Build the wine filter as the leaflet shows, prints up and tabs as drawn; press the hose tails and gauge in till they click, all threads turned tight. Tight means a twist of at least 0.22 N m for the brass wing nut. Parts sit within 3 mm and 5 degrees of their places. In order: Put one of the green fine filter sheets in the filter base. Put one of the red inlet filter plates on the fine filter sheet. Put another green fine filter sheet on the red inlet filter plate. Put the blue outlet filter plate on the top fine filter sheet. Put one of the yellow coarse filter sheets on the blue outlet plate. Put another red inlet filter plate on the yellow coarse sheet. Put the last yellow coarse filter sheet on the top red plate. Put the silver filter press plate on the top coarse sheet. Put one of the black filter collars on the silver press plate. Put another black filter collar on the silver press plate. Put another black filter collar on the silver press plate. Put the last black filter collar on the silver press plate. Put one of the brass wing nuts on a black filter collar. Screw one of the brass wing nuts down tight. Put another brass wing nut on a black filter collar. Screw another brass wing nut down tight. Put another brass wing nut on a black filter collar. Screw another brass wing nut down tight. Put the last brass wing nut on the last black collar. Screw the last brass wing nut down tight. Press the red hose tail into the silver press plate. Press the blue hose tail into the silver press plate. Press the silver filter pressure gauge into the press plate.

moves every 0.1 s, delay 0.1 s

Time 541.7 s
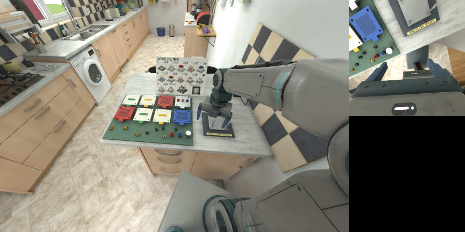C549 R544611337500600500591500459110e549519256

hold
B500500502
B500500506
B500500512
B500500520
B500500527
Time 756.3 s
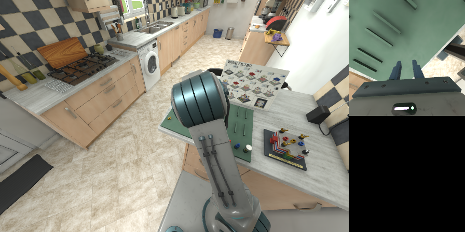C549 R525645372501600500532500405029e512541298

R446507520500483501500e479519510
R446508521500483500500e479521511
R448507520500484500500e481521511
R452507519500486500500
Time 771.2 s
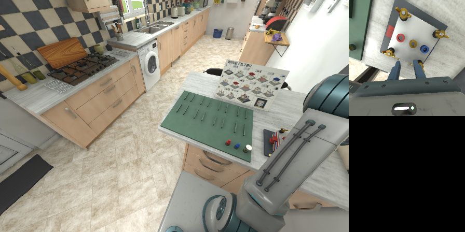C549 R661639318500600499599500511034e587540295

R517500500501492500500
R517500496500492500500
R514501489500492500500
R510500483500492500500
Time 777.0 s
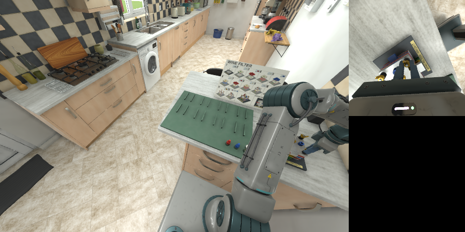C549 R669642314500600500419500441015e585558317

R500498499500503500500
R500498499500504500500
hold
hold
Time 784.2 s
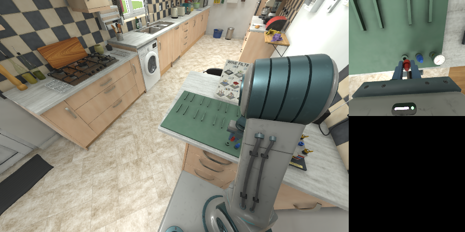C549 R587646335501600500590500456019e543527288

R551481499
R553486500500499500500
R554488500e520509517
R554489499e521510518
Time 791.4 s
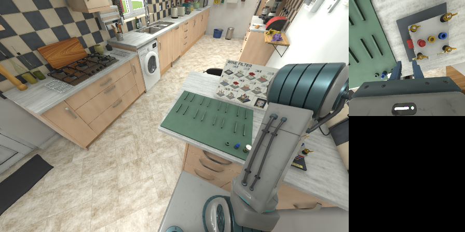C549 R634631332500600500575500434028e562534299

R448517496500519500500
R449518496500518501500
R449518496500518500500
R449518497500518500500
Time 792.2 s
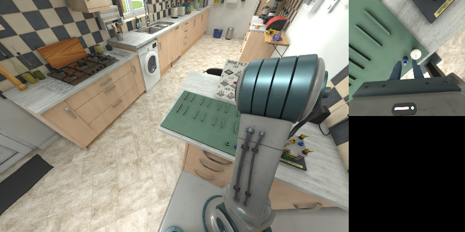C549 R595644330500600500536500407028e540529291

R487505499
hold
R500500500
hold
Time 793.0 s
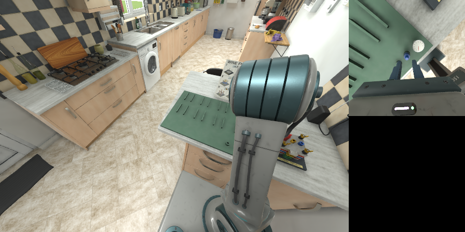C549 R592649329500600500532500405028e539530293

R503527500
R500522500
R500516500
R500509500500500500500
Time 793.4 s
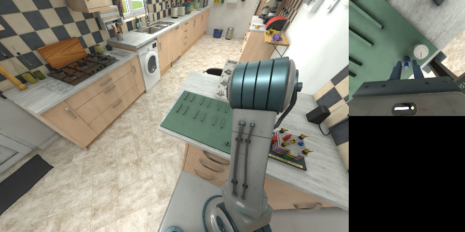C549 R593658329500600500531500405028e542534300

hold
hold
R500499500500500500478
hold
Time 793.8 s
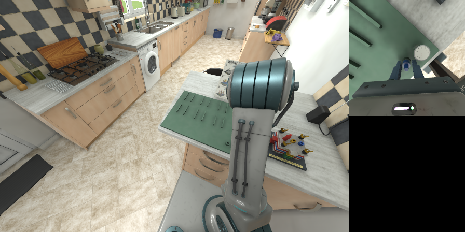C549 R593659329500600500531500405023e542535301

hold
hold
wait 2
R500489500
R501478500e492492486
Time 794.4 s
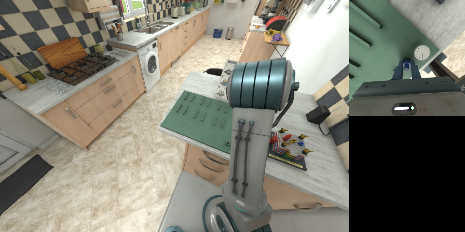C549 R593658329500600500531500405019e542534300

R502466500e491488479
R506462500e495487477
R519463499e503489482
R533467498e511495492
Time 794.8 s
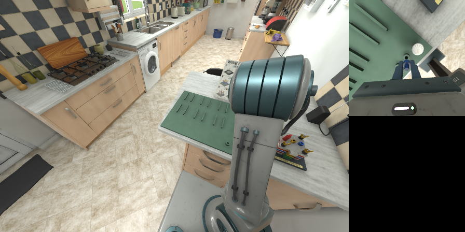C549 R596644329500600500532500405019e540529292

R544474498e518501504
R550480498e522506512
R554486498500499500500e526510519
R555489497
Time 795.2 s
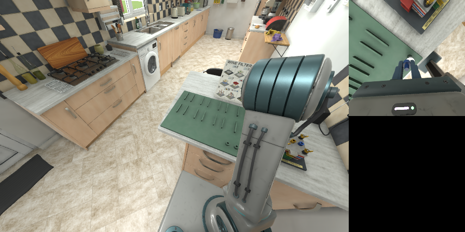C549 R615635328499600500532500405019e548531295

R555491497
R555492497
R556492498
R556492498
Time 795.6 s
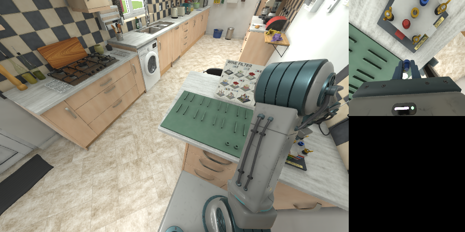C549 R638631327499600500532500405019e562536302

R555492497e538521516
R555492497500499500500
R554494498
R551497498
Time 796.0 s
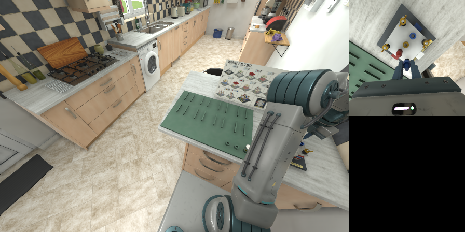C549 R660628326499600499533500406019e578545307

R540503498
R527508499
R513513500
R505515500
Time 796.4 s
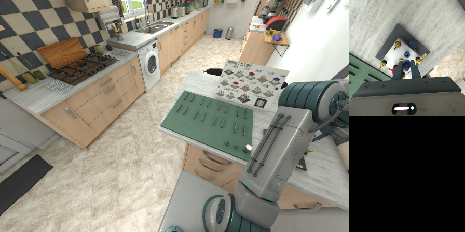C549 R672631326499600499533500406019e589552309

R500511500
hold
hold
hold
hold
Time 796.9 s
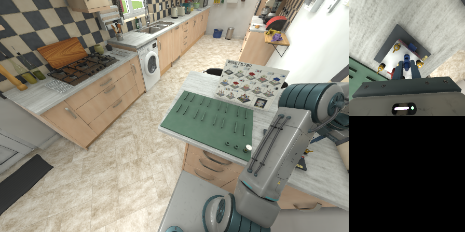C549 R672633326499600500533500406019e589552309

R500502500
R500504500
R500506500
R500506499
R500506499
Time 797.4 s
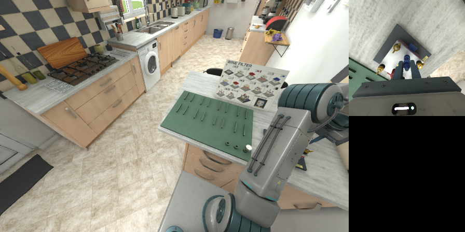C549 R672636326499600500533500406019e590553310

R500505500
R500505500
R500506500
R500506500
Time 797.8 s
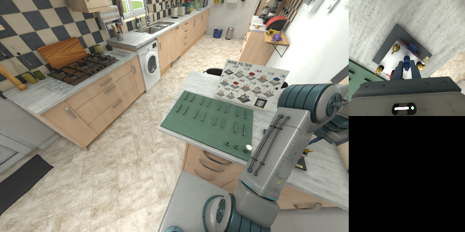C549 R672638326499600500533500406019e590554310

R500506500
R500506500e501505504
R500506500
R500506500
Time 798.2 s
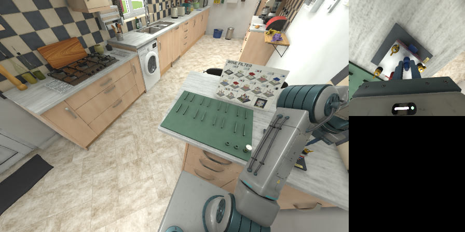C549 R672640326499600500533500406019e590555311

R500506500
R500506499
R500509499
R500511499
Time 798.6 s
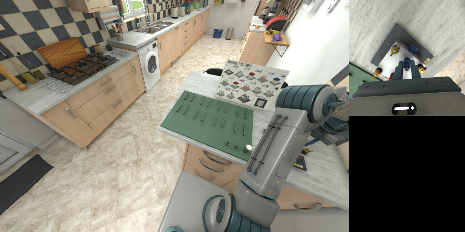C549 R672641326500600500533500406019e591555311

R500513499
R500514500
R500514500
hold
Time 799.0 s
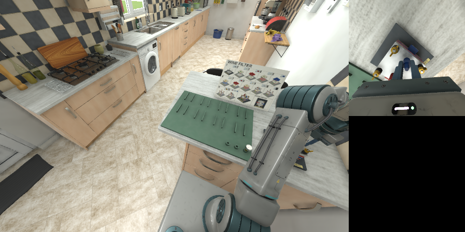C549 R673641326500600500533500406019e591555312

hold
R500506500
R500499500
R500497500
hold
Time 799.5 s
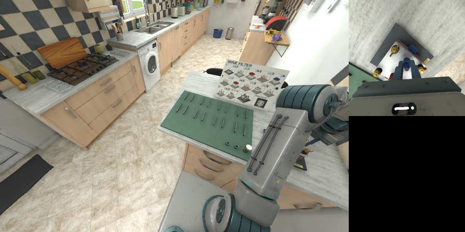C549 R672641326499600500533500406019e590555311

hold
R500500500500500500500
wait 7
R500500500500500500510
R500500500500500500509
hold
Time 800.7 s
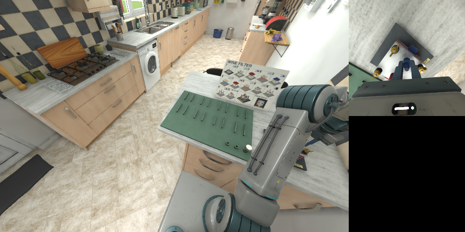C549 R672641326500600500533500406029e590555311

hold
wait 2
R500488500
R499476500500500501500
R493470499
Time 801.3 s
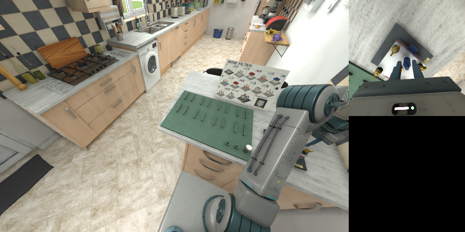C549 R672637326499600500533500406028e590553310

R485474499
R469483499
R455491499500501500518
R446500498e455475493
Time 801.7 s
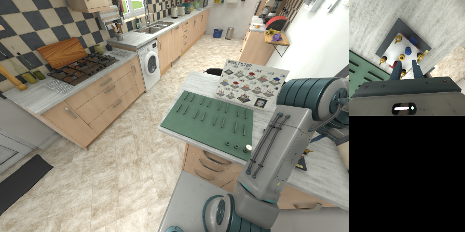C549 R661629325499600500533500406043e580545306

R443505498500501500500
R443509498499501500500
R442509498
R442509498500501500500
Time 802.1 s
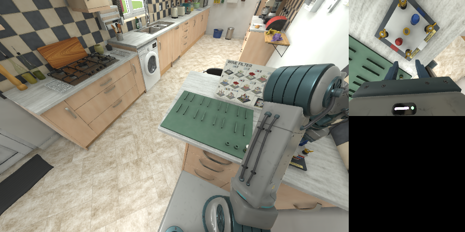C549 R638632325499600500531500405046e563536301

R442508498500501500500
R443508498e466485478
R444509498499501501500
R450510499
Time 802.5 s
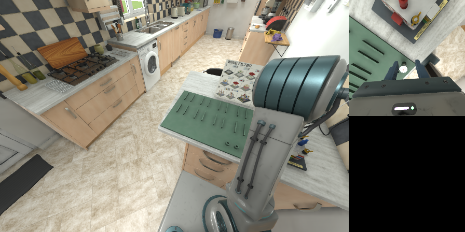C549 R615636324500600500530500405046e549529292

R459510499500501500500
R474512499
R487513499
R497509500
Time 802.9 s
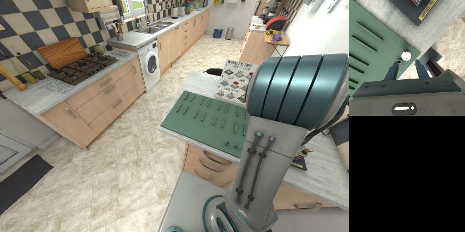C549 R603640323500600500529500404046e544527288

hold
hold
hold
hold
R502509501500499500500
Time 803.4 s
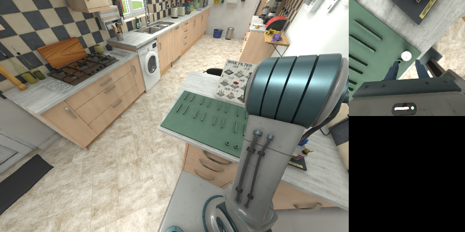C549 R603641323500600500529500404046e544527289

R504518501500498500500
R505525501500497500500
R504524501500497500500
R502520500
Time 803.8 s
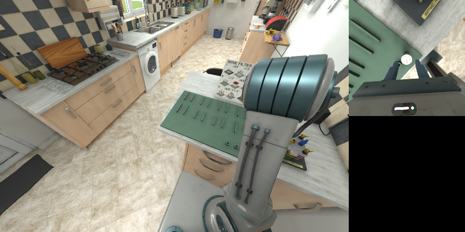C549 R604648324500600500532500405046e547531295

R500515500
R500508500
hold
hold
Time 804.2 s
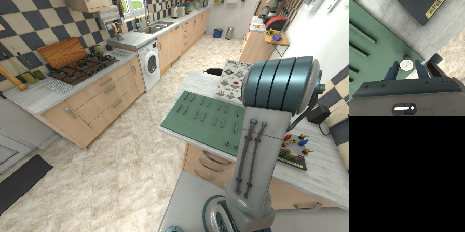C549 R605654324500600500533500406046e549533298

R500500500500500500471
hold
R500500500
hold
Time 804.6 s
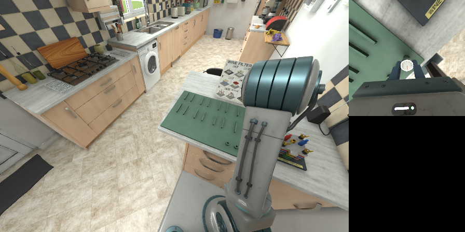C549 R605654324500600500533500406032e549533298

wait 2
R500488500
R501477501e492492485
R508467501e493490483
R517465501e499493487
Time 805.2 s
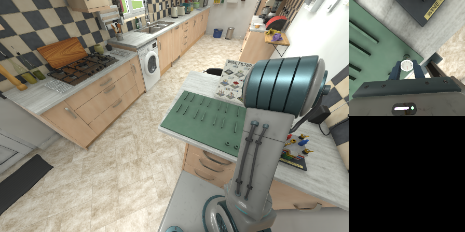C549 R605648324500600500533500406032e547530294

R532466504e508497496
R544470504e516504507
R552474505e523509516
R554477505e527512519
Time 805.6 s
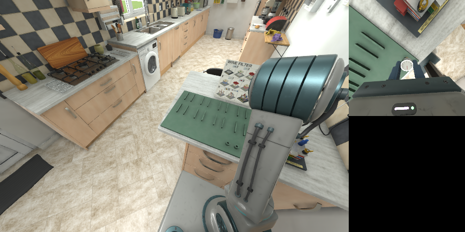C549 R619634325500600500533500406032e552531295

R555479505e530514519
R555480506e532516518
R555480506e535518517
R554481506e537519516
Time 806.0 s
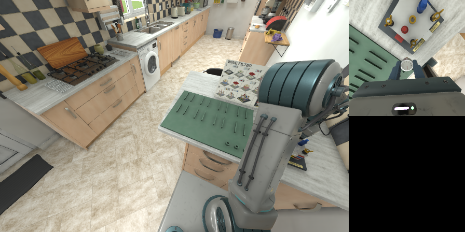C549 R641626328499600499533500406032e565537303

R552485505e539520513
R548491504e538521511
R535501503
R521510502
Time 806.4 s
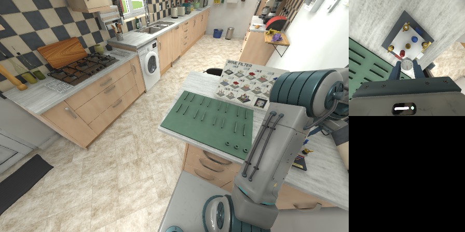C549 R661621330499600499533500406032e579545307

R509517501
R503519500
R500514500
R499506500
